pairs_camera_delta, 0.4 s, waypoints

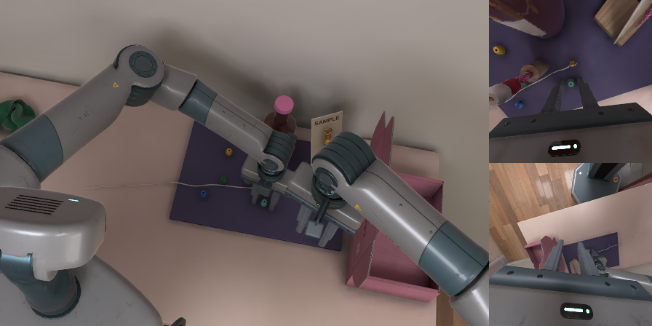R 124 124 1076, -6 48 87, -83 -51 22, 36. L 50 98 1532, -7 48 87, 92 38 -13, 36. Base. Camera 1411, 7 -48 -88

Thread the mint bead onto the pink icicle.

R: position x=+0 y=+0 z=+0 rotation rx=-0.1 ry=+0.0 rz=+0.0 | L: position x=+0 y=+0 z=+1 rotation rx=+0.4 ry=+0.1 rz=+0.0 grip=-23 | base forward=+0 left=+0 turn_left=+0.0
